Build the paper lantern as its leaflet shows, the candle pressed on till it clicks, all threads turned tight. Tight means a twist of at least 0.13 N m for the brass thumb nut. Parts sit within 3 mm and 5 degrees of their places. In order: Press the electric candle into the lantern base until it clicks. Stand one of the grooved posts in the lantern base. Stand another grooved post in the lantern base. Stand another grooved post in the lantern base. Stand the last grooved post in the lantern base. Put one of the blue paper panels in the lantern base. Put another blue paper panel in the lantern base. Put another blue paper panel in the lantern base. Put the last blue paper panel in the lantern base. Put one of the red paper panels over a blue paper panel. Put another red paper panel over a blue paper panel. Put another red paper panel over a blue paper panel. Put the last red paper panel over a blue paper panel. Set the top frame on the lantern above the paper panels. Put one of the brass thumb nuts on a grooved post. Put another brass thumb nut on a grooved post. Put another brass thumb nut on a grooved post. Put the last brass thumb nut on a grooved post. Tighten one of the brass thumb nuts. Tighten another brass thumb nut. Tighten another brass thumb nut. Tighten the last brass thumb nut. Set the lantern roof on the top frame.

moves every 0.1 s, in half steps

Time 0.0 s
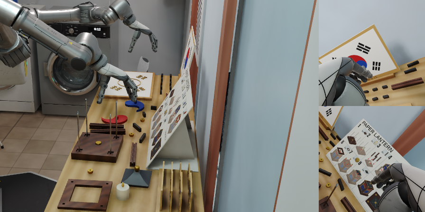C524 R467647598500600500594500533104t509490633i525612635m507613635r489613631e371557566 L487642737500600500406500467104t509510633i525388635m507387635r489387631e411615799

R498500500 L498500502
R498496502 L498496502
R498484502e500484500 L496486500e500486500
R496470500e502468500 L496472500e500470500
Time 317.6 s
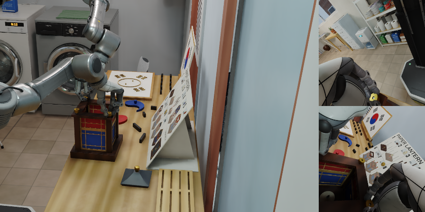C524 R462658591500600500568500573010t516536634i526562635m506562635r489544567e396614500 L436658624500600500568500573009t516462634i526437635m507437635r489456565e432573716

R496502500500554500500t501516495i498492497 L498500500500554500500t501482494i498508497m500508497r500499497e520506453
R496502502500558498500t501517494m500493497r500500499 L498500498500558500500t501480492i498510496m500509495r500499497
R496502502498560498500t501519494i498491497r500500499 L498500498502558498500t501478491i497512495m500510495
R496502502498560500500t502520493m500492496r500500498 L496500500502560498500t501477491r500499498
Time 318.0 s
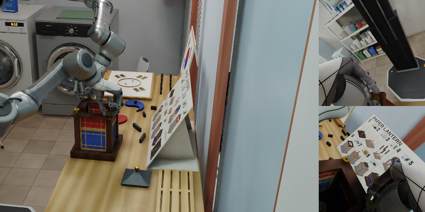C524 R462658591500600500592500538010t516537634i526562635m507562635r489545565e393625507 L436658624500600499592500539009t517462634i526436635m506439634r489454561e436574706

R498502504498556500500t501520493i498490497m499491496 L496500502502556500500t502474489i497515494r500499499e517500443
R498500502498534498500t501521493 L496500502502536500500t502474489i497516494
R500500500498512498500t502522492m499490496r500501499 Lt501475490m500505497
Rt502523491i497490496 Lt501476490i497517494m500504498
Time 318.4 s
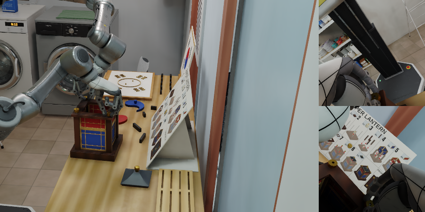C524 R462658591500600501599500513008t516537634i526561635m506562635r489545564e392630514 L436658624500600500599500513007t517461633i525435636m506442633r489453560e439574699

Rt502524490m500490495r500501498 Lt501476491m500503498
Rt501519493i498492497m500492496r500500499 Lt500482494i499513496m500502499
R498500500t500506498i499497499m500497499 L498500504t500494498i500504498m500501499
R496500502t500499500i500501500m500501500r500500501 L498500506t500501500i499500500m500500499
R496500502500498500500 L498500506500498500500i499499500m500500499
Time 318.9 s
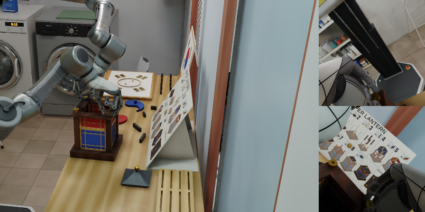C524 R462658592500600500599500513010t516536634i526561635m506562635r489546562e392630514 L436658624500600500599500513009t516463634i526433636m505441634r489453560e439574699

Ri500501500m500501500r500500501 Lt500501500m500499500
R498498500500494500500t500500499i500501500m500501500 L498496502500492500500i500499500
R498494500498484500500t500498500i500503500m500503500 L498494502500484500500t500502500i500497500m500497500
R498496500498464500500t499494500i500508500m500508500r500499502e506470466 L498498502500466500500t499506499i500494499m501492500r500501503
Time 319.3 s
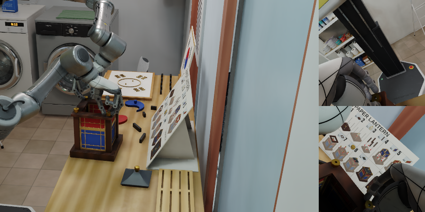C524 R461657592500600499597500523015t516534634i527564635m506565635r489546563e393629513 L436657624500600500597500522014t516465634i525431636m505438634r489453560e438574701

R498500500500446500500i499508500m500507500r500498505 L498500502500446500500t499506500i500496500m501490501r500501506
R498500500502436500500t500497500i499505500r500499505 L498500502500434498500t499504500i500499499r500501506e481492557
R498500498502432502500m501501500r500499505 L498502502500430498500t500501501i500501500m501497501r500501506
R498504498502430502500t500501500 L498504502498430500500r500501505e477488557
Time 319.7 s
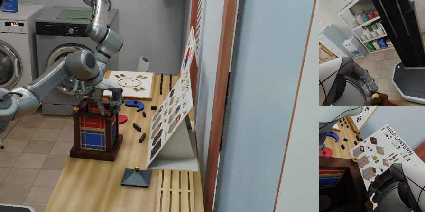C524 R461657592500600499575501566025t515530634i526571635m507571635r489544570e395619503 L436657624500600501575499566025t515470634i525429635m507429635r489455568e434572712

R500506498502436500500r500500502 L498508502498434500500r500502504
R500504498502460500500r500500501 L498506500498460500500
L496502500
hold
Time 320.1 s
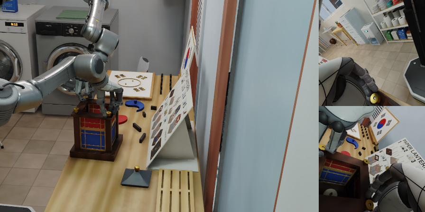C524 R462658591500600500557500582025t515530634i526571635m507571635r489543571e398610498 L436658625500600501557500582025t515470634i525429635m507429635r489457571e431571719

hold
Rt501503500i500497500m500497500 L496502502t501496500i501503500m500503500
R498502500t501505500i500495500m500495500 Lt501494500i501507500m500507500
Ri500495500 L496502502i500507500m500505500
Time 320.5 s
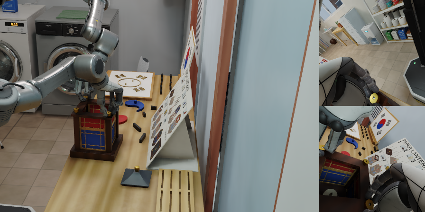C524 R462658591500600500557500582020t516533634i526568635m507568635r489543571e398610498 L436658625500600500557500582018t516467634i526432636m507432635r489457571e431571719

R498502500500502500500t501504500i500495500m500495500 Lt501495500i500506500m500505500
Rt501504500i500495500m500495500 Lt500498500i500505500m500505500
Rt500499500i500495500m500495500 Lt501486495i499507497m499506497r500500499
Rt501507498i499496499m500498499 Lt503472488i497512494m499512493r500500497
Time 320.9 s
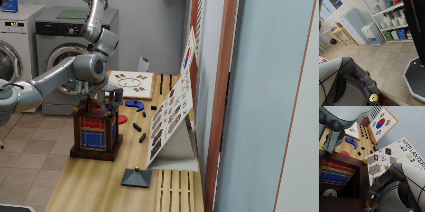C524 R462658591500600500558500582013t516535634i526564636m507563636r489543571e398611498 L436658625500600500557500582010t516463634i526438635m507437635r489457570e431571719

Rt502521492i498490496m499492495r500500497 L498502500500502498500t502479492i498508496m499508495
R498502498500502500500t504533485i497485493m499487492 L498500500t502475490i498510496m499510495r500500497
R498502498500504500500t504535484i497484493m499487493r500500497 L498500498500504500500t503469485i497515494m499515493r500500497
R498500500500516500500t504536482i496482492m499486493r500500497 L498500498500516500500t503468485r500500497
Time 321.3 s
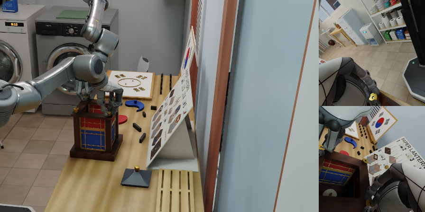C524 R462658591500600500559500581008t517538633i526563635m507561634r489544568e397611498 L436658625500600500559500581008t517461634i526437635m506437634r489457567e431571719

R498500502500532500500t504536482m499485492r500500497 L498500498500530500500t503468485i496516494m500515493r500499497
R498500502500546500500t504536482r500500497 L498500498500544500500t503469486r500499497e516504465
R498500502498556500500t504534483i497483492m499486493r500501497 L498500498500554500500t502472488i497515495m500513494r500499497
R496500502498560498500t503533485i497484493m498487494r500501497 L498500498500558500500t501477490i498513495m499511495r500499497
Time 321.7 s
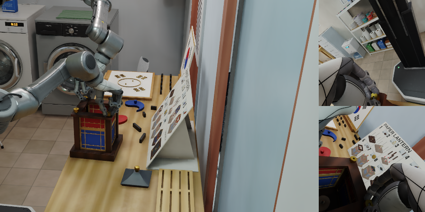C524 R462658591499600500584501554009t516537634i527563635m508561634r489544564e394619502 L436658625500600500584500554008t517461634i525436636m507438634r489456562e434573712

R496500502500560498500t503531486i497485494m497488494r500501497 L498500500500560500500t501477491m499509496
R496502506500560500500t503529487m498494496 L496502500502560500500t501478491i498513495m500507496r500499499e519500445
R496502506498556500500t502526488i496485494m499497498r500501498 L496502500502556500500t501478492i498515495m500505498r500498499
R498502504498536498500t502524490m501506504 L498502502502536500500t501479492m500501500
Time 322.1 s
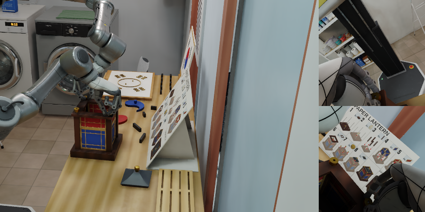C524 R461658591500600501599500516003t517540633i528566636m506553629r489545561e392629512 L436658624500600499599500516006t517461634i526434636m506443632r489454560e438574701

Rt502523490i495482493r499502499 Lt500478492i497516494
Rt502523490i495481492 Lt500479492
Rt501522491i495482493m500506504 Lt500480493m500499500
Rt501517493i496486495m500505503 L498502502t500485495i499513496
R498502500t500506498i498496499m500502501 Lt500495499i500504499m501500500
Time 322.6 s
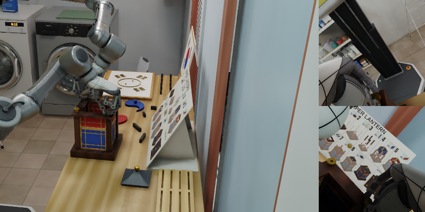C524 R461658591500600500599499513004t517540633i528566636m506553630r489547560e392630514 L436658624500600500599500513007t517461634i525434636m506443633r489453560e438574700

R498500500t500499500i500501500m500501500 L498502500t500500499i500499500m500500501
R498502502 L496502502t500501500m500499500
R500502504t500499500i499500500m500501500 L496502504i500499500
R500500508t500499500i499501500m500502501 L496500506t500501500i500499500m500498500
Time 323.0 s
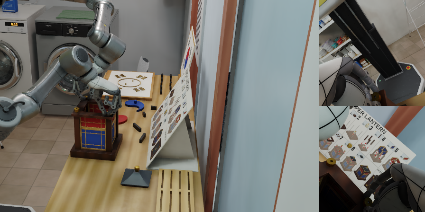C524 R461658591500600500599500513007t517538633i528568636m506553629r488547560e392630514 L436658624500600500599500513010t516464634i525432636m506443633r489453560e439574700

R498498508t500498500i500503500m501505501 L496498506t500502500i500497500m500495501
R498484506t499493500i499506499m501513503r501498503 L496482506t499506499i500495499m500488501r500501503
R496468504500496500500t499493501m501519505r500499505e516480493 L494464504500496500500t499506500m501484502r500503506
R490466502500480500500i498502500m501514505r500499506 L482454503498478500500i500498499r500503507
